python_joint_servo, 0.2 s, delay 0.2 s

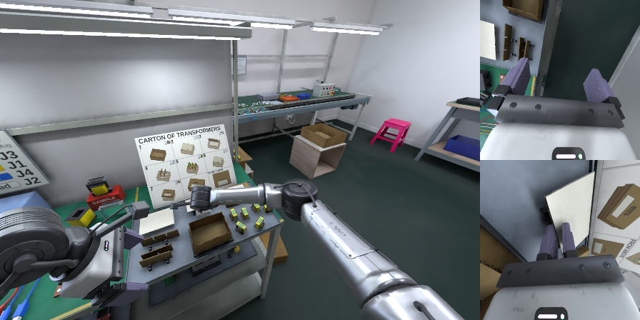R joints 78 37 -88 80 -129 70 -20, 693 -264 42, 50 -17 -85, 80 -28 53, 11. L joints 90 24 -72 101 -79 85 -26, 485 -9 254, -4 -41 -91, -97 24 -6, 94. Torso joints 382. Base. Camera 225 -61 610, 61 -57 -55, -69 -73 0
right.servo_j([1.356, 0.646, -1.535, 1.404, -2.254, 1.219, -0.344])
right.gripper.move(0.011)
left.servo_j([1.569, 0.411, -1.250, 1.755, -1.381, 1.479, -0.459])
left.gripper.move(0.094)
torso.move(0.382)
base.move(0.000, 0.000, 0.000)

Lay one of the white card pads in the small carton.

right.servo_j([1.359, 0.648, -1.536, 1.412, -2.267, 1.221, -0.336])
right.gripper.move(0.009)
